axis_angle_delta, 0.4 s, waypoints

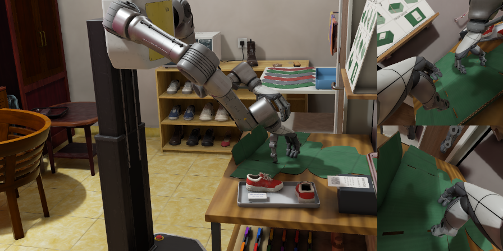R 606 -16 18, 1 0 -100, 51 86 1, 63, tips 12 11 134, 25 91 135, 6 90 135, -11 92 131. L 536 129 117, 23 -7 -97, -95 20 -24, 66, tips 12 -12 134, 25 -94 136, 6 -93 135, -11 -94 131. Base. Camera 1005 -1644 673, -41 86 -30, 91 42 -5

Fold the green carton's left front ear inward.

right position: -0.2 -0.2 -1.8; rotation: 0.99 0.05 0.12 0.8; gripper: 6.5; thumb: -0.1 -0.1 0.1; index: 0.0 0.0 0.0; middle: 0.1 0.2 0.1; ring: 0.0 0.0 0.0
left position: -5.2 2.4 -0.1; rotation: -0.14 -0.34 -0.93 17.7; gripper: 6.8; thumb: 0.0 0.3 0.0; index: 0.0 0.0 0.0; middle: 0.0 -0.1 0.0; ring: 0.0 0.0 0.0
base: 0.0 0.0 0.0
